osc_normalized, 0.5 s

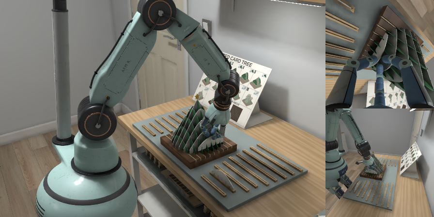R 401 -39 126, 0 35 -94, -1 94 35, 15, tips 0 -15 146, 13 8 147, -13 8 146. Base. Camera -313 -957 797, 43 79 -43, 86 -50 -5

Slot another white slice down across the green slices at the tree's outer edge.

[0.001, -0.078, -0.002, 0.158, 0.001, -0.004, 0.80, 0.000, 0.000, 0.000, 0.000, 0.000, 0.000, 0.000, 0.000, 0.000, 0.000, 0.000, 0.000]
